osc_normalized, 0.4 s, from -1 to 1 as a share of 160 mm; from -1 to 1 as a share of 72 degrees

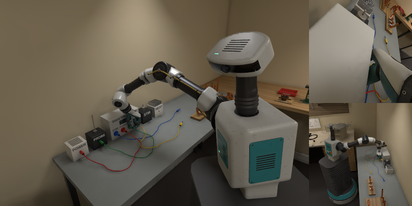R 456 -540 50, 12 7 -99, -82 -55 -14, 19, tips 15 30 124, 24 64 126, 6 64 125, -10 40 60, -21 40 55. Base. Camera 340 508 661, -2 -92 -40, -100 4 -4

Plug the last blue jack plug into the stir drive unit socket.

[-0.120, 0.029, 0.214, -0.068, -0.048, -0.173, 0.00, -0.001, -0.025, 0.000, -0.007, 0.019, -0.007, 0.001, 0.034, -0.002, 0.001, -0.002, 0.017, 0.000, -0.001, 0.007, 0.000, 0.000, 0.000]
